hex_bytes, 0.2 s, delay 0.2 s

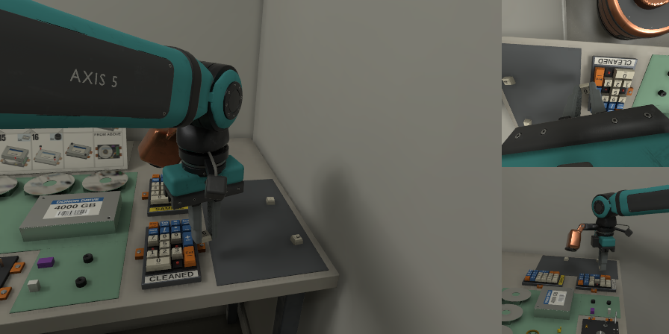R -53 326 408, 1 100 0, -86 1 -51, 16. Camera 379, 3 45 89, 100 -7 0

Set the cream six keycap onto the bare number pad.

7F580B850804805835FF5
